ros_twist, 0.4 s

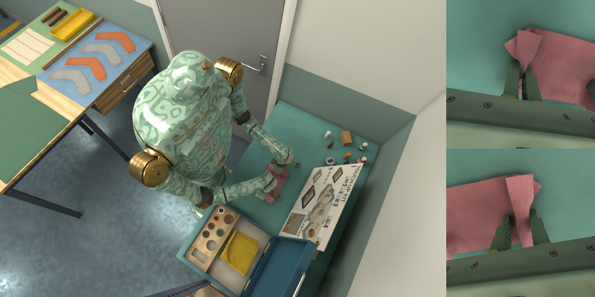R 365 40 14, 0 4 -100, 1 -100 -4, 27. L 367 187 21, 1 1 -100, 1 -100 -1, 7. Base. Camera 447 -332 1288, -28 33 -90, 83 55 -6

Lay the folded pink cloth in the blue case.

right_twist: {linear: {x: 0.000, y: 0.012, z: 0.001}, angular: {x: 0.00, y: 0.01, z: 0.00}}
right_gripper: {position: 0.013}
left_twist: {linear: {x: 0.000, y: 0.000, z: 0.000}, angular: {x: 0.00, y: 0.00, z: 0.00}}
left_gripper: {position: 0.006}
cmd_vel: {linear: {x: 0.000, y: 0.000}, angular: {z: 0.000}}
